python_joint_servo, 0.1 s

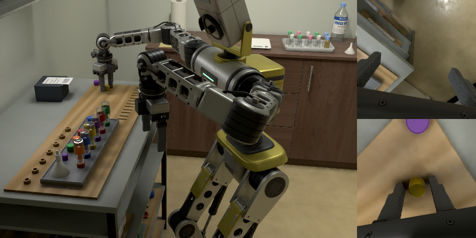R joints 85 97 -92 83 -89 84 42, 304 -612 894, 0 0 -100, -83 -55 0, 40. L joints 111 50 -86 116 111 -101 69, 362 179 1060, 0 0 -100, 0 100 0, 110. Torso joints 380. Base. Camera 687 1117 1607, -35 -82 -45, -92 38 1
right.servo_j([1.483, 1.695, -1.598, 1.440, -1.546, 1.461, 0.731])
right.gripper.move(0.040)
left.servo_j([1.929, 0.865, -1.509, 2.030, 1.933, -1.761, 1.208])
left.gripper.move(0.110)
torso.move(0.380)
base.move(0.000, 0.000, 0.000)

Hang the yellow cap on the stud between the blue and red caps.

right.gripper.move(0.036)
